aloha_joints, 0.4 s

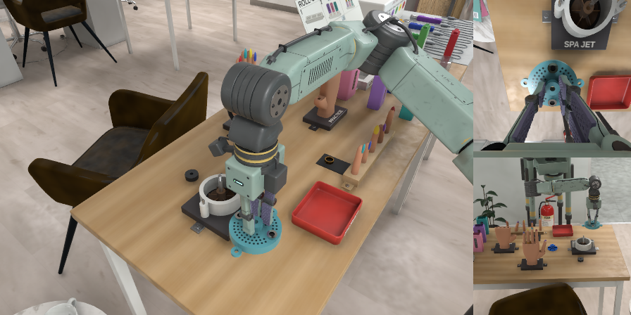R joints 40 109 -76 114 113 -95 -90, 615 152 118, 0 -1 -100, -21 -98 1, 23. Torso joints 600. Base. Camera 462 513 579, 35 -69 -64, -90 -44 -3
[0.692, 1.894, -1.324, 1.997, 1.965, -1.657, -1.570, 0.20, 0.600, 0.000, 0.000, 0.000]

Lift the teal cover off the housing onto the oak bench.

[0.687, 1.816, -1.446, 2.077, 1.847, -1.560, -1.528, 0.01, 0.600, 0.000, 0.000, 0.000]
